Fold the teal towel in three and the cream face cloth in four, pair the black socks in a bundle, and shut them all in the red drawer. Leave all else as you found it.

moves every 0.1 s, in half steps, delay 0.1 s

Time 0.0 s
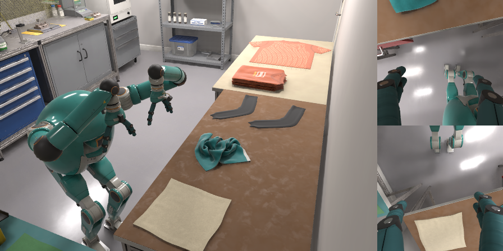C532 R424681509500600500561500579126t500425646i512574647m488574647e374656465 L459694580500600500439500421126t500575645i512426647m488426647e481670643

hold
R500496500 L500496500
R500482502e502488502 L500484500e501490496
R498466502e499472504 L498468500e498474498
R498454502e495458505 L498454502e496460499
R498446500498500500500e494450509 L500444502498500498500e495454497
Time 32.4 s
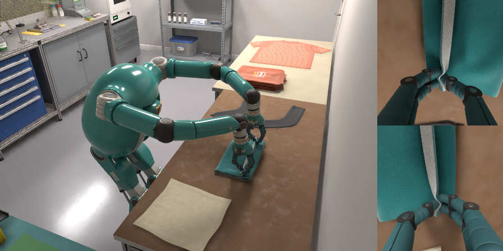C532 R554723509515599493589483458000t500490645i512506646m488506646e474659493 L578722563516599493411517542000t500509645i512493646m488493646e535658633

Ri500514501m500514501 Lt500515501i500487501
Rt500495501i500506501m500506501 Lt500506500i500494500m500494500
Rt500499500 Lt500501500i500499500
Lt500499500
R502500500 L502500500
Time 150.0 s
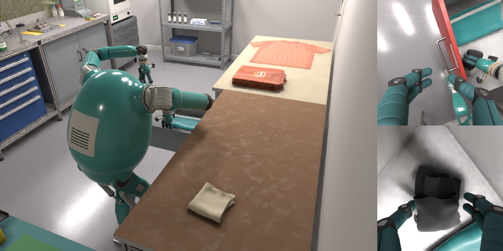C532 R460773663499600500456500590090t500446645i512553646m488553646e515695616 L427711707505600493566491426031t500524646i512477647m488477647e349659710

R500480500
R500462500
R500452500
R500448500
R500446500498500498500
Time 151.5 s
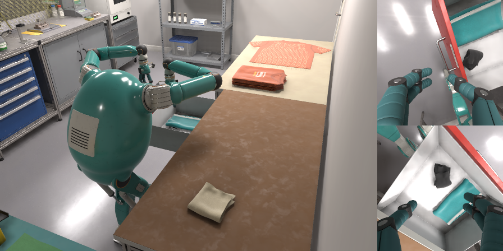C532 R470713660500600501463499593090t500446645i512553646m488553646e527664615 L427711707506600493566491426031t500524646i512477647m488477647e349658710

R608448483504506501500
R616466483504506503500
R622474484504506501500e539480410
R617480485504506501500e529478418
R611480486504506501500
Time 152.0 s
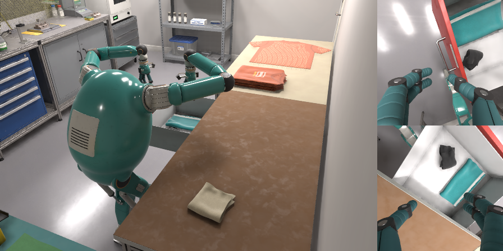C532 R500701656498600506468494595090t500446645i512553646m488553646e539656593 L427711707505600493566491426031t500524646i512477647m488477647e349659710

R592484488504504501500
R571490490502504500500
R538494495
R513498498
hold
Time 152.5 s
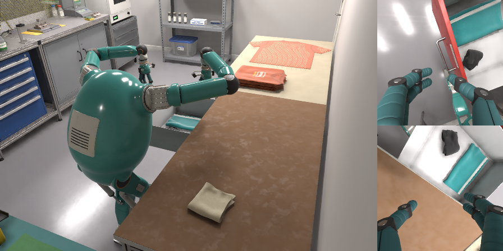C532 R519698654498600508472492596090t500446645i512553646m488553646e543653579 L427711707505600493566491426031t500524646i512477647m488477647e349659710

hold
B500500499
B500500494
B500500485
B500500474
B500500463
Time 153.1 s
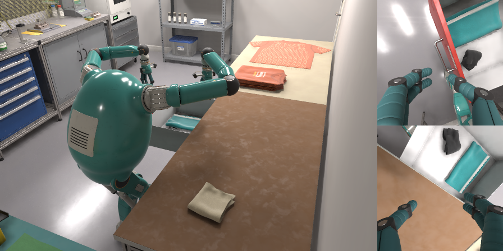C532 R521698650498600508475492596090t500446645i512553646m488553646e543653577 L430711706505600493564491424031t500524646i512477647m488477647e352659711

B500500453
B500500444
B500500438
B500500432
B500500426
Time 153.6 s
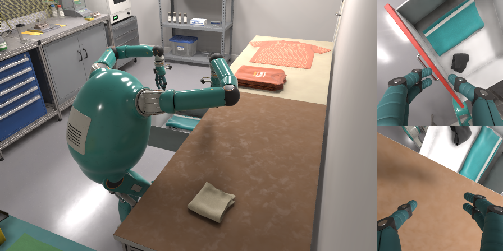C532 R532698626500600508494492600090t500446645i512553646m488553646e540653551 L455711698504600492548491413031t500524646i512477647m488477647e376659718

B500501422
B500501420
B500500420
B500500421
B500500425
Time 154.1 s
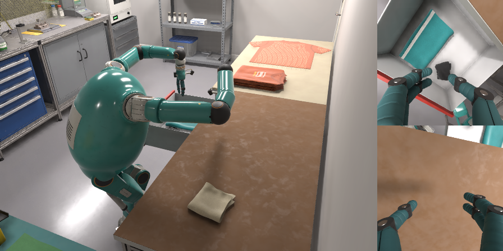C532 R540698586502600508524492597090t500446645i512553646m488553646e525653513 L486711678501600491520491402031t500524646i512477647m488477647e417659720

B500500429
B500500435
B500500442
B500500450
B500500459
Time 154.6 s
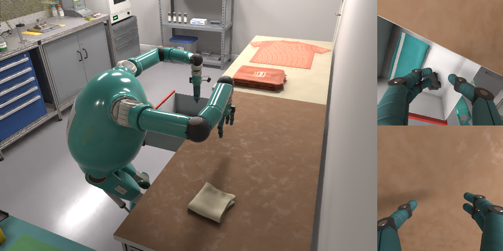C532 R537698553504600507547492588090t500446645i512553646m488553646e504653484 L508711655499600492495491400031t500524646i512477647m488477647e452659712

B500500469
B500500480
B500500491
hold
hold
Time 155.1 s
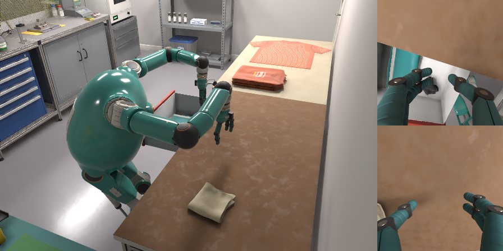C532 R534698541505600507554492584090t500446645i512553646m488553646e493653475 L514711646498600492487492401031t500524646i512477647m488477647e465659706

R493502476502500498500t500506500i500492500m500492500
R486504448t500512500i500487500m500487500
R475506420505500497500i500487500m500487500
R469508400507498497500t500507500i500487500m500487500
R464508385507498497500t500504500i500495500m500495500
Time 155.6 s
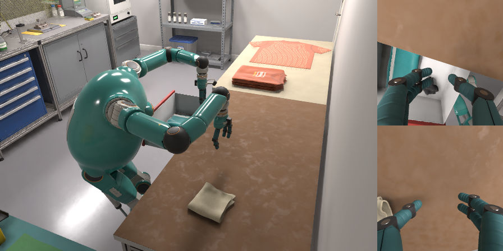C532 R530699529506599510553489584067t500457645i512541646m488541646e485652466 L514711646499600491487491401031t500524646i512477647m488477647e465659707

R463508378507500497500t500504500i500495500m500495500
R463508378507500497500t500504500i500496500m500497500
R463508380507498495500t500505500
R463508380507498495500t500505500
R463508378505500497500t500503500i500498500m500498500e404438501
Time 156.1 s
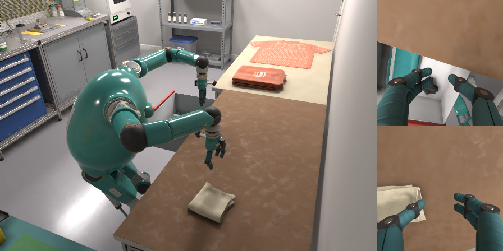C532 R521702496510598516552481583054t500463645i512534646m488534646e453638451 L514711646499600491487491401031t500524646i512477647m488477647e465659707

R465510379505500497500t500508498i500493499m500493499e422454505
R465508379507498495500t500503500i500498500m500498500e435466507
R467508383507498495500t500500501i500501500m500501500
R468508396505500497500t500497501m500503501
R475506420502500498500
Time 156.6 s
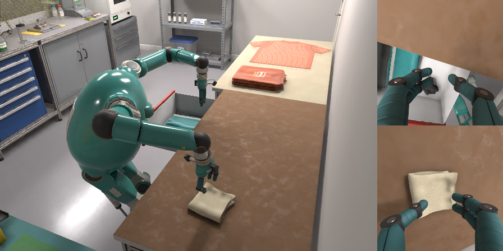C532 R512704464514597522551474582047t500467646i512531646m488531646e433626452 L513711646499600491487491401031t500524646i512477647m488477647e465659707

R484504446502498498500
R493502472
hold
hold
hold
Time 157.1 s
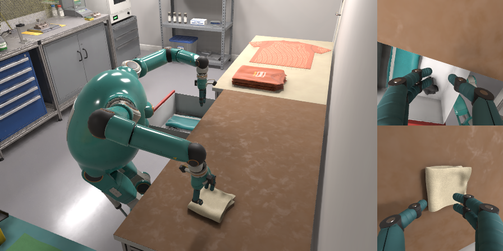C532 R509705454514596524550472582050t500466646i512532646m488533647e430625452 L514711646499600492487491401031t500524646i512477647m488477647e465659707

R498514498502500498500
R497540495507500497500
R495562493507500495500
R497572493507502495500
R499568496505502497500
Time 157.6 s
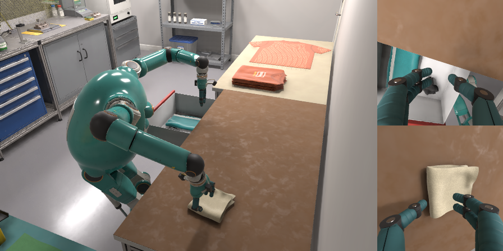C532 R508714453517595527550468581050t500466646i512532646m488533647e432626452 L514711646499600492487491401031t500524646i512477647m488477647e465659707

R500556498502500498500
R500538502
R500520502
hold
hold
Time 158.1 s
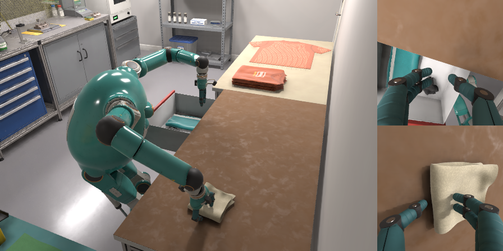C532 R508725453518594529550466580049t500466645i512532646m488533647e436630450 L514711646499600492487491401031t500524646i512477647m488477647e465659707

hold
R500502502t500505500i500496500m500495500
R501502504
R503502505t500505500i500496500m500495500
R503500505t500505500i500496500m500495500
Rt500505500i500496500m500495500
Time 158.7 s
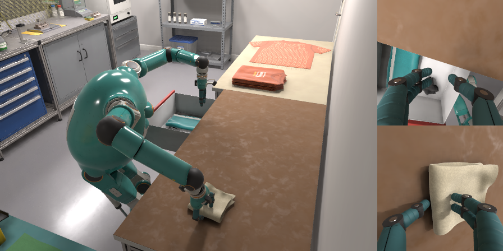C532 R508725454518594529550466580040t500471645i512529646m488528647e436630450 L514711646499600492487491401031t500524646i512477647m488477647e465659707

R501500504t500505500i500496500m500495500
R503500505t500505500i500496500m500495500
R503502505t500505500i500496500m500495500
R503504505t500505500i500496501m500495500
R505506505t500505500i500496501m500495500
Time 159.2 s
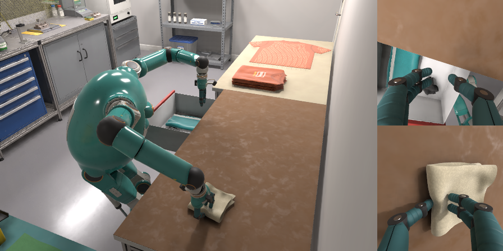C532 R509725455518594529550466580026t500479645i512523646m488521647e436630450 L514711646499600492487491401031t500524646i512477647m488477647e465659707

R505506505t500505500i500495500m500494500
R503506505t500505500i500494500m500494500
R503504505t500505500i500494500m500494500
R503502505t500505500i500494500m500494500
R503504505t500505500i500494499m500493499
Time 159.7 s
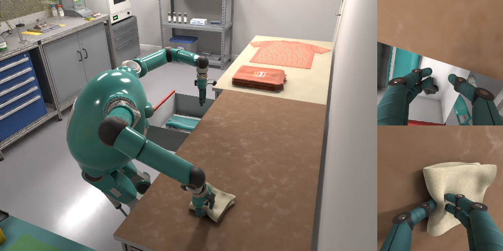C532 R510726456518594529550466580014t500485646i512517647m488515647e437631450 L513711646499600492487491401031t500524646i512477647m488477647e465659707

R501504504t500506499i500493499m500493499
R501504504t500502499m500493499
R503504505t500501499i500494499m500498499
R503506505i500493499m500498499
R503506505
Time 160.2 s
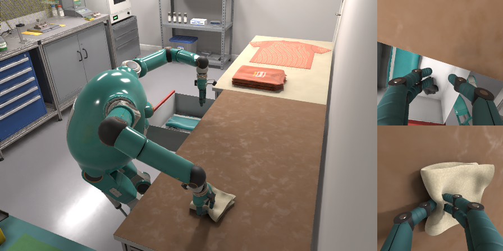C532 R511726457518594529549466580011t500485646i512513647m488513648e438631450 L513711646499600492487491401031t500524646i512477647m488477647e465659707

R501504504t500502499i500493499
Rt500508497i500494498m500493498
Rt500521490i500484493m500483493
Rt500532482i500476487m500475487
Rt500533479i500474485m500473485
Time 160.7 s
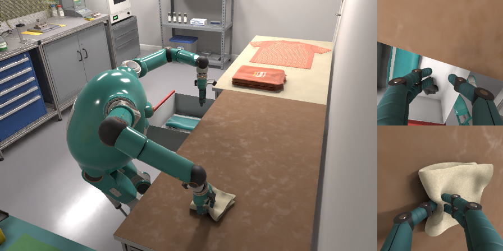C532 R511726458518594529550466580006t500487645i512510647m488510647e438631450 L513711646499600492487491401031t500524646i512477647m488477647e465659707

Rt500531480
Rm500475487
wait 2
R501482504
R504458511
R507434518
R510420522
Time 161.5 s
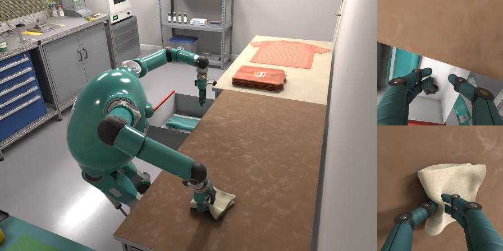C532 R511722459518594529550466580004t500489644i512509646m488509646e436630450 L514711646499600492487491401031t500524646i512477647m488477647e465659707

R514416531500502500500
R518418542500504500500
R526424554500508500500
R533432568500510500500
R539442581500512502500
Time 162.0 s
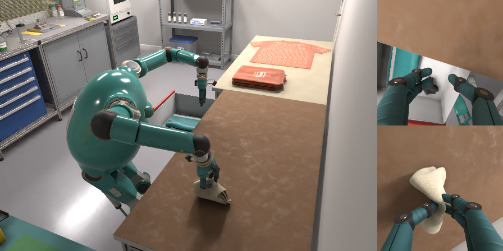C532 R516700469519594528552466578004t500489644i512509646m488509646e432626452 L514711646499600492487491401031t500524646i512477647m488477647e465659707

R541450590500516502500
R542458596500518500500t500530481 L501502504500498500500
R539464602500518500500 L500502508498496500500
R532470606500518500500 L500502512496494499500
R525474609502518498500 L501504516494490499500
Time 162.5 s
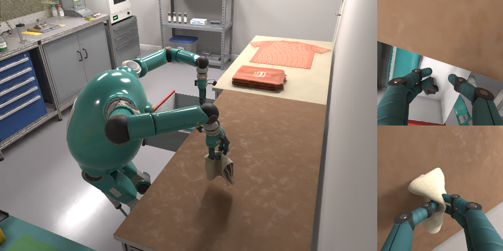C532 R527687494522594525563467570003t500489644i512509646m488509646e444631451 L514711647499600491489491401031t500524646i512477647m488477647e464659707

R518482612502518498500 L502504523492488500500
R514486613500518500500e597546524 L501506527490486500500
R510492614500518500500 L500508531488484498500
R503496615500518500500 L501508533488482498500
R499500616500516500500 L501506535488480500500
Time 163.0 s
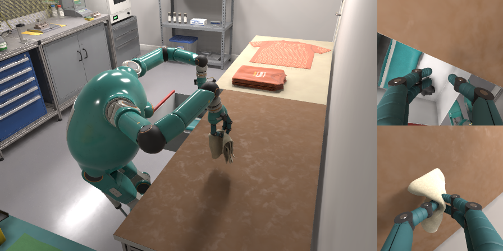C532 R531682524526594521573466560003t500489644i512509646m488509646e469643456 L514713653501599483500483401031t500524646i512477647m488477647e457658712

R499500616502516500500 L501508537488480500500
R499500616502518500500 L501508537488480500500
R499500616500518500500 L501508535488482500500
R498500612500516500500e574498599 L501508535488482498500
R497500604500514500500e559492593 L501508533490482498500
